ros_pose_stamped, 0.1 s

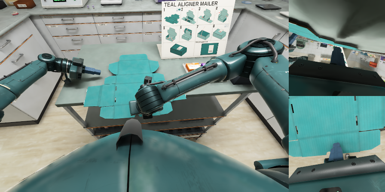R 364 -27 892, 41 4 -91, 9 -100 0, 0. L 596 194 921, 12 -89 -44, 99 13 0, 0. Base. Head -5 52. Camera 104 -7 1321, 61 -5 -79, -9 -100 0
right_pose: {position: {x: 0.3643, y: -0.0266, z: 0.8918}, orientation: {x: -0.976, y: -0.045, z: -0.213, w: 0.011}}
right_gripper: {position: 0.0000}
left_pose: {position: {x: 0.5960, y: 0.1935, z: 0.9207}, orientation: {x: 0.557, y: 0.638, z: -0.350, w: 0.399}}
left_gripper: {position: 0.0000}
base: {forward: 0.0000, left: 0.0000, turn_left: 0.000}
head: {pan: -0.089, tilt: 0.907}

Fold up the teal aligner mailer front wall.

right_pose: {position: {x: 0.3646, y: -0.0268, z: 0.8772}, orientation: {x: -0.976, y: -0.046, z: -0.212, w: 0.012}}
left_pose: {position: {x: 0.5976, y: 0.1807, z: 0.9125}, orientation: {x: 0.557, y: 0.639, z: -0.347, w: 0.401}}
left_gripper: {position: 0.0005}
base: {forward: 0.0001, left: 0.0001, turn_left: 0.000}
head: {pan: -0.088, tilt: 0.906}
